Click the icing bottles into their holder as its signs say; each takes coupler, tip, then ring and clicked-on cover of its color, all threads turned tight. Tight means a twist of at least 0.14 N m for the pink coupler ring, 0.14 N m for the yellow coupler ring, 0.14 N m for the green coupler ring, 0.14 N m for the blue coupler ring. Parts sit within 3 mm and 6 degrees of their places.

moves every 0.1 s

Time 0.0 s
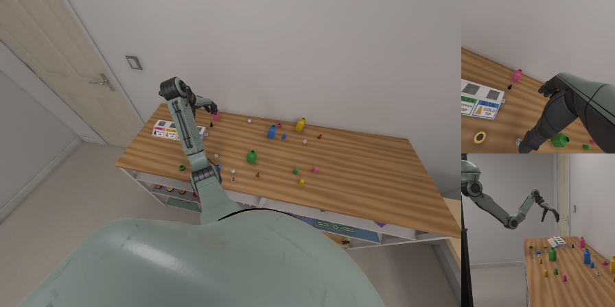C554 R462629401500600500552500585115t519487648i527625649m505626650r484626645e477627312 E532555

hold
hold
Ri501500500m501500500r500488501
Ri502500500m502500500r500451492
Ri503500500m502500500r502431465
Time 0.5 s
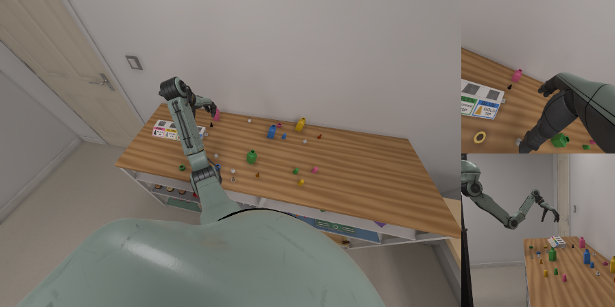C554 R462629401500600500552500585115t519487648i529625649m507626650r483588642e477627312 E532555

Rm502500500r503443438
Rr504475447
hold
hold
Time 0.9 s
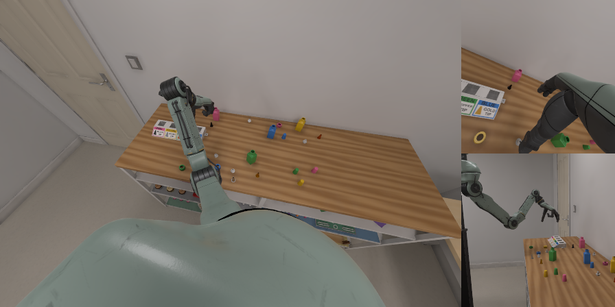C554 R462629401500600500552500585115t519487647i530625649m508626650r487548581e476627312 E532555

hold
B500500505
B499500517
B498500532
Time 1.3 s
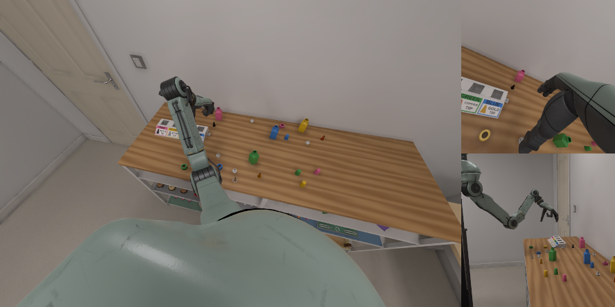C554 R461629400500600500552500585115t519487647i530625649m508626650r487548580e477627312 E532555

R498500499 B498500543
R497500499 B498500548
B498500546
B498500538
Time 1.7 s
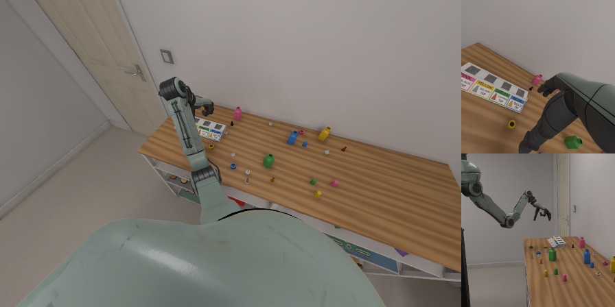C554 R461630400500600500552500585115t519487647i530625649m508626650r487548580e478627312 E532555

B498500525
R502499500 B501500511
R502499500 B510500509
B523500518
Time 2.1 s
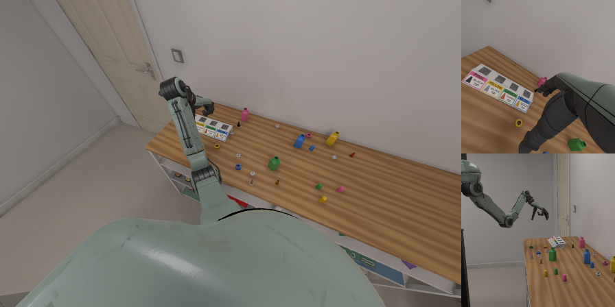C554 R462629401500600500552499585115t519487647i530625649m508626650r487548580e477627312 E532555

B536501530
R501503504 B543501537
B542501536
B534501530
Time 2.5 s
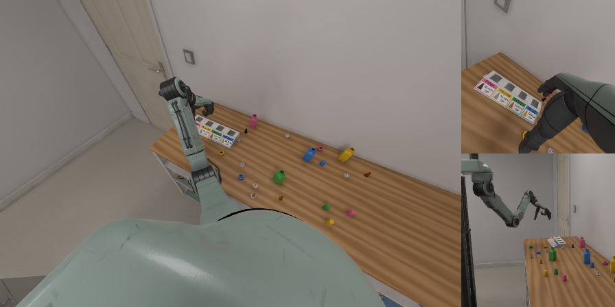C555 R461630400500600500552500585115t519487647i530625649m508626650r487548580e476627309 E532555

B521501519
R499497496
hold
hold
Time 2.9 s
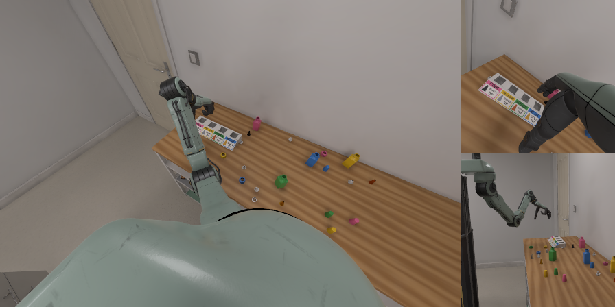C554 R462629401500600500552500585115t519487647i530625649m508626650r487548580e477627312 E532555

hold
hold
hold
hold
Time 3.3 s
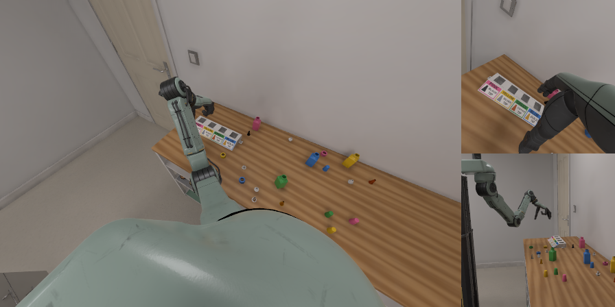C554 R462630400500600500552500585115t519487647i530625649m508626650r487548580e476627311 E532555

hold
E494499
E473496
E443491
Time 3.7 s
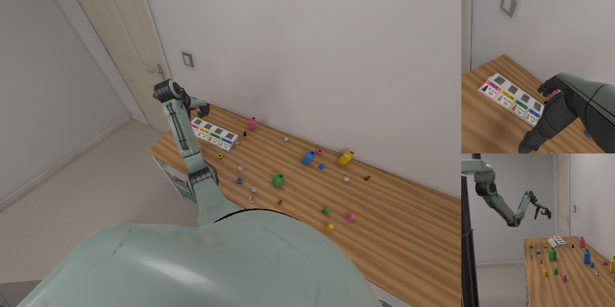C554 R451630398500600500547500588115t519487647i530625649m508626650r487548580e472627310 E529554

E416487
E406485
E419488
E449492
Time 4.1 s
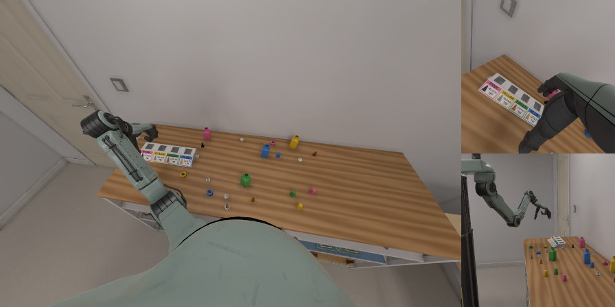C551 R395631367500600500512500599115t519487647i530625649m508626650r487548580e445628293 E508551

hold
hold
hold
hold
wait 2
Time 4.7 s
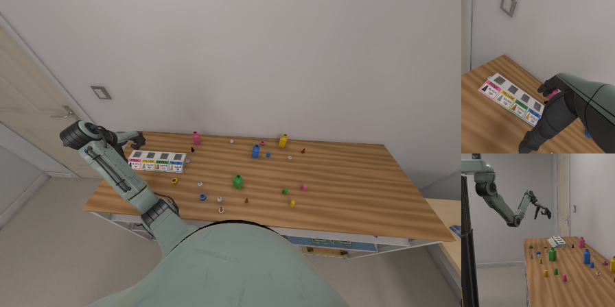C550 R388631361500600500507500600115t519487647i530625649m508626650r487548580e442628290 E505550

R504502501t500502501i500496501m500498500
R509504502500501500500t500505501i500492501m500494500
R516505503500503500500t500508501i500490500m500491500
R524507504500504500500t500510501i500490500m500490500
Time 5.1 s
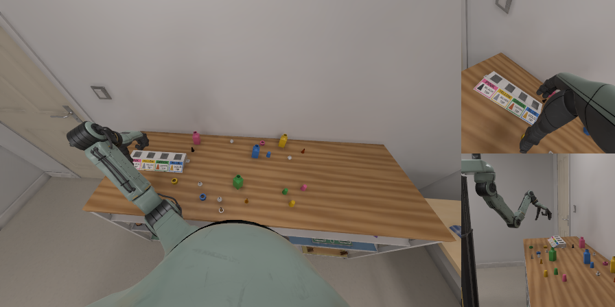C550 R393633362500600500509500600104t519493648i530614650m508618650r487548580e444630290 E505550

R534510506500506500500t500509501i500490500m500490500
R541510506500507500500t500506500i500495500m500490500
R547511506500508500500t500504498i500496500m500495500
R551512506500508500500t500503498i500496500m500495500
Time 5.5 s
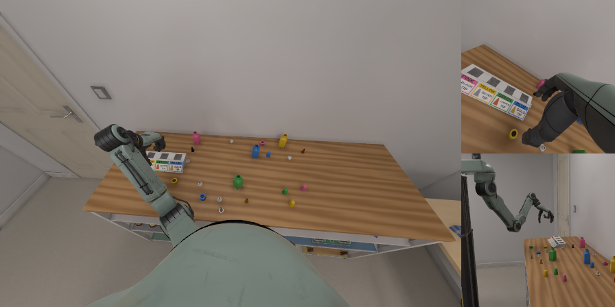C550 R411637365499600500520500598086t520502649i530606650m508608650r487548580e454637289 E505550

R553513505499509499500m500496500
R554514504499509499500t500505500
R554514502500509499500t500505501i500499500r500501499
R553514501500509499500t500513500i500494500m500495499r500500497
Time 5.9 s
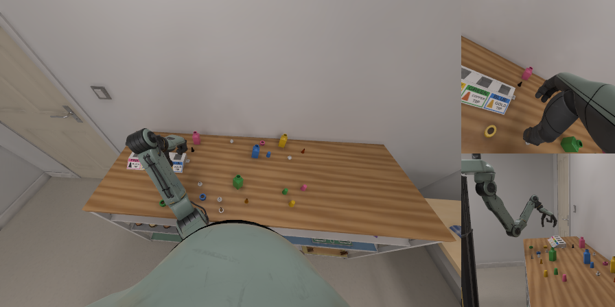C550 R435644367499600500533500594076t520508649i530603650m508604650r487548580e466644288 E505550

R552514500500509499500t499500500i501500500m500499500r500500499
R552514499500509499500t500498500r500500501
R551514498500509499500i500503500m500502501
R551515497500509499500
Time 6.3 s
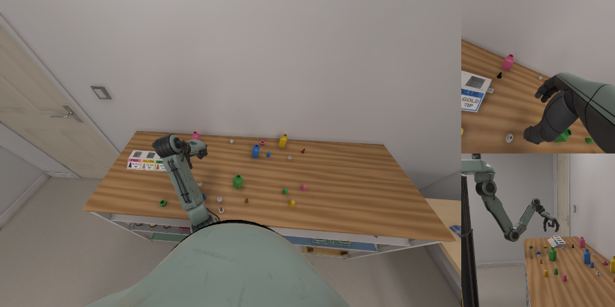C550 R458650367500600500546500589075t520509649i531603650m508603650r487548580e478650284 E505550

R551515495500509499500m500501500
R550514494500509500500
R550514493500509500500
R549514492500509499500
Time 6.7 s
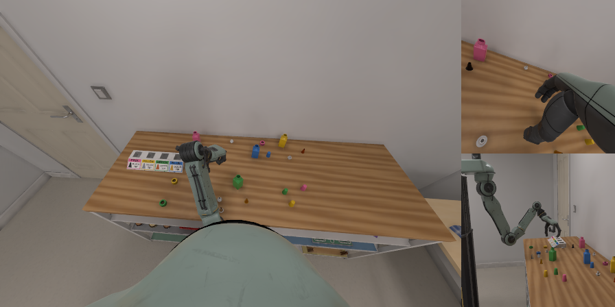C550 R481656364499600500558500582076t520509649i531603650m508604650r487548580e488655277 E505550

R548514491500509499500
R547514491500509499500
R543514491500508499500
R537513491500507499500
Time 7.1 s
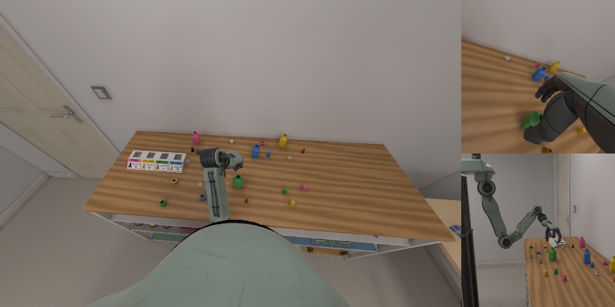C550 R501663360499600500568500574076t520509649i531603650m508604650r487548580e496658270 E505550

R529513492500506499500
R522512494500505499500
R515509496500503499500
R509506498500502499500
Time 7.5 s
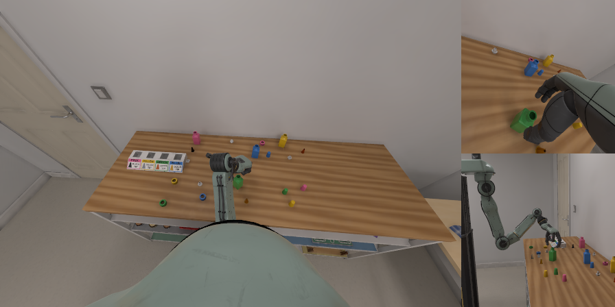C550 R510667358500600500572500569076t520509649i531603650m508604650r487548580e499659265 E505550

R504504499
hold
R500500500500500500500
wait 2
R500503500t500502500i500497500m500496500
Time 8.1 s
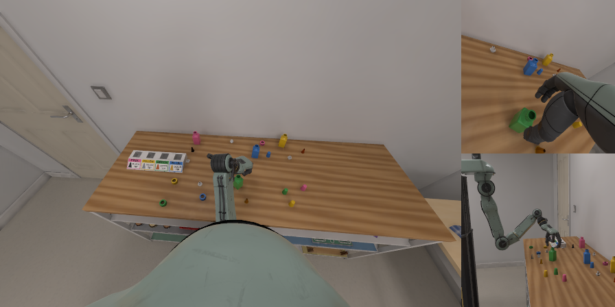C550 R511668358500600500573500569076t520509649i531603650m508604650r487548580e499660264 E505550

R499507500t500506500i500494500m500493500
R499514500500499500500t500509500i500491500m500490500
R499520499t500510500i500490500m500490500
R500523499t500510500i500489500m500489500
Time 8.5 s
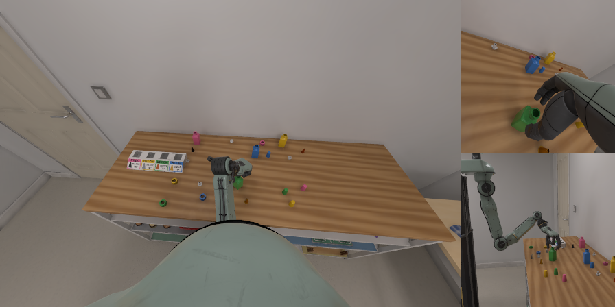C550 R510674358500600500572500569057t520517649i531594650m508593650r487548580e500660260 E505550

R500522499500499500500t500509500i500489500m500489500
R500517500t500510500i500489500m500489500
R499510500t500498500m500494500
R499505500t500505499i500498499m500498499r500500499
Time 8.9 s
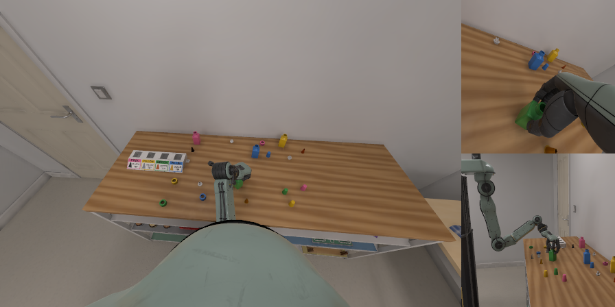C550 R510681358500600500572500570040t520523650i531583651m508583651r487548580e500661257 E505550

Rt501517496i499494498m500494497r500500497
Rt502528493i499490497m500490496r500500496
Rt503529492i499488497m500488496r500500496
Rt503529492i499486496m499486495r500500496
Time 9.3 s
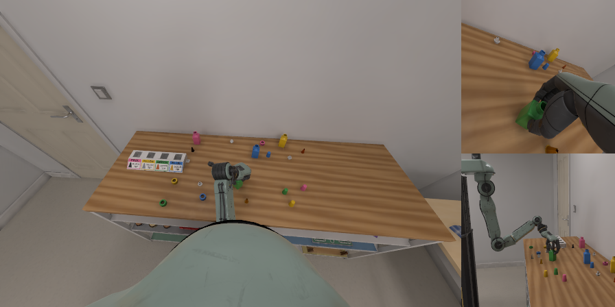C550 R510681358500600500571500570037t520526648i531582650m508582650r487548576e500661257 E505550

Rr500500497
Rr500500497
Rr500501497
hold
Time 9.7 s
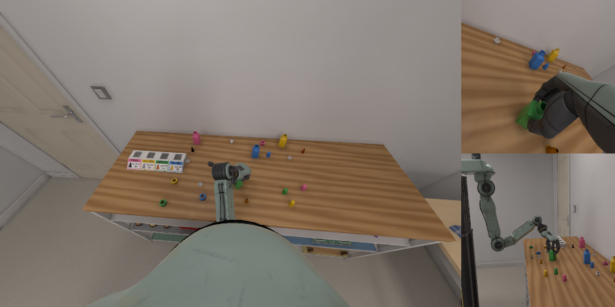C550 R510681358500600500571500570037t520526648i531582650m508582649r487549572e500661257 E505550

Rr500501497
hold
Rr499501498
R500500500
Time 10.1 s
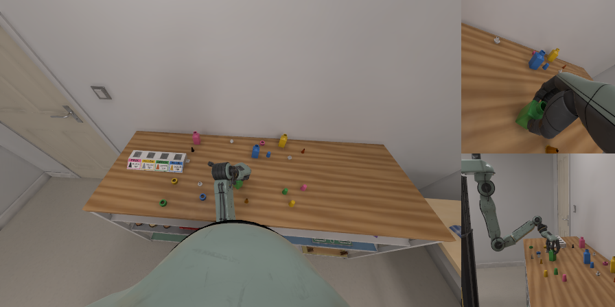C550 R510681358500600500571500570037t520526648i531582650m508582649r487550569e500661257 E505550

R500496500r500502499
R499490501
R493485504500499500500
R485484506500497500500
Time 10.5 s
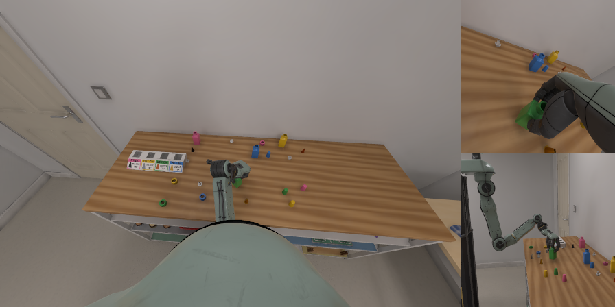C550 R508677359500600500571500571037t520526648i531582650m508582649r487552568e500661259 E505550

R475486509500496500500
R467487514500494500500
R458489518500492500500
R452490520500491501500
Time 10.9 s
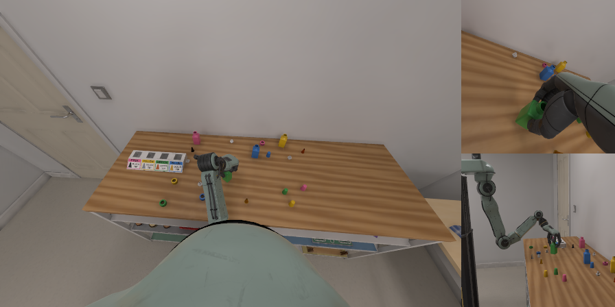C550 R492672365501600500563500578037t520526648i531582650m508582649r487552568e496659266 E505550

R450492520500491501500
R450492520500491501500
R450493520500491501500
R449494520500491500500
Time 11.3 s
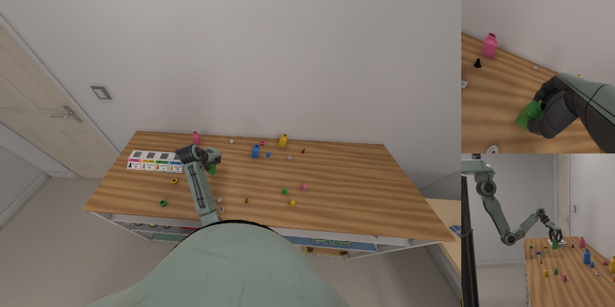C550 R469669374501600499552500586037t520526648i531582650m508582649r487552568e488655277 E505550

R450495520501491500500
R450494521501491501500
R450495521500491501500
R450495520500491501500
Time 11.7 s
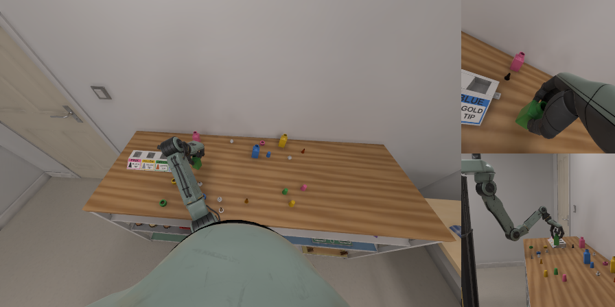C550 R447667383501600499540500592036t520526648i531582650m508582649r487552568e478649286 E505550

R450496520501490501500
R450496521501490501500
R450497521501491501500
R450498521501491501500
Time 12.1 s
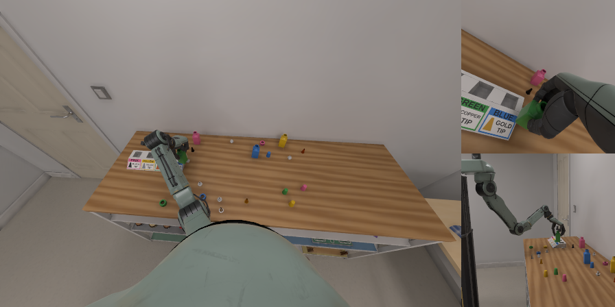C550 R424666391501600500526500597036t520526648i531582650m508582649r487552568e467641294 E505550

R450499520500491501500
R451499520500491501500
R452500520501491501500
R456501519501492501500
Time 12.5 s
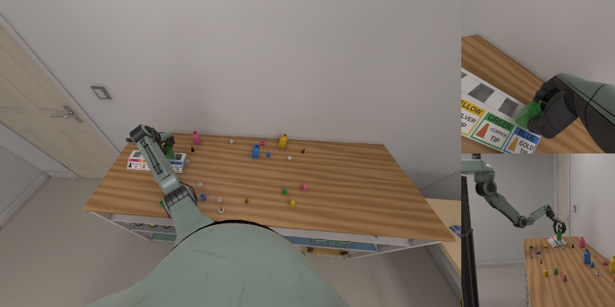C550 R402666400501600499513501599036t520526648i531582650m508582649r487552568e455628303 E505550

R465503515501493501500
R474505512501495501500
R485506507
R493504504501499501500
